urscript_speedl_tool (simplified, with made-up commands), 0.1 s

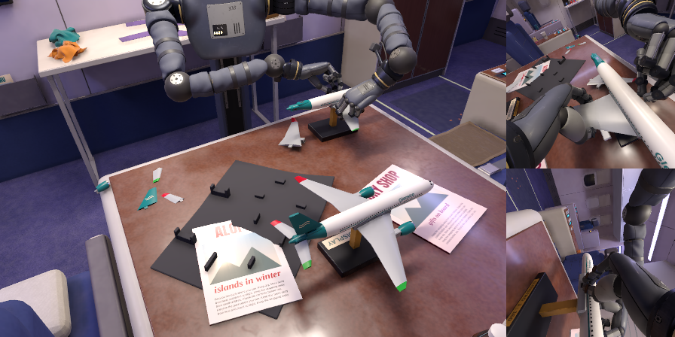R 235 589 1130, 64 64 -43, 75 -39 53, 2, tips 16 39 124, 24 54 127, 6 58 126, -10 40 66, -21 39 59. L 261 614 1021, -11 95 29, 94 0 35, 33, tips 5 -23 122, 23 -74 125, 7 -67 124, -10 -43 56, -22 -42 51. Base. Camera 1444, -4 62 78, 100 7 0

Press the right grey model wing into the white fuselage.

right: speedl(in_tool([0.025, 0.021, -0.024, -0.05, 0.04, 0.00]), a=5)
right: rq_move(248)
right: set_thumb([-0.005, -0.009, -0.002])
right: set_index([0.000, 0.000, 0.000])
right: set_middle([0.000, 0.000, 0.000])
right: set_ring([0.000, 0.000, 0.000])
right: set_little([0.000, 0.000, 0.000])
left: speedl(in_tool([-0.013, -0.005, -0.008, 0.00, 0.00, 0.00]), a=5)
left: rq_move(207)
left: set_thumb([0.000, 0.000, 0.000])
left: set_index([0.000, 0.000, 0.000])
left: set_middle([0.000, 0.000, 0.000])
left: set_ring([0.000, 0.000, 0.000])
left: set_little([0.000, 0.000, 0.000])
set_base([0.000, 0.000, 0.00])
